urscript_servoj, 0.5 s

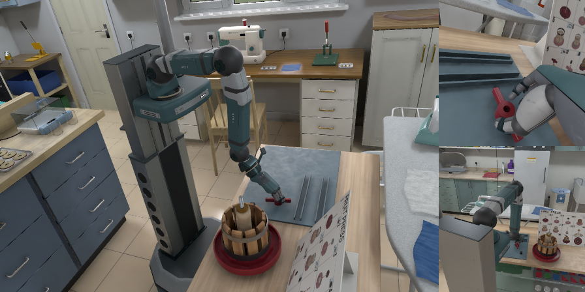R joints 1 73 113 -48 31, 534 22 819, 15 31 -94, 90 -43 0, 25, tips 15 19 124, 15 74 125, 6 43 74. Torso joints 821. Base. Camera 1038 -835 1699, -57 64 -53, 79 59 -14
servoj([0.0185, 1.2822, 1.9680, -0.8324, 0.5468])
rq_move(189)
set_thumb([0.015, 0.019, 0.124])
set_index([0.015, 0.074, 0.125])
set_middle([0.006, 0.043, 0.074])
set_torso([0.821])
set_base([0.000, 0.000, 0.0000])

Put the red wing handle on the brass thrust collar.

servoj([0.0169, 1.3077, 1.9438, -0.8341, 0.5463])
rq_move(194)
set_thumb([0.015, 0.022, 0.124])
set_index([0.015, 0.071, 0.125])
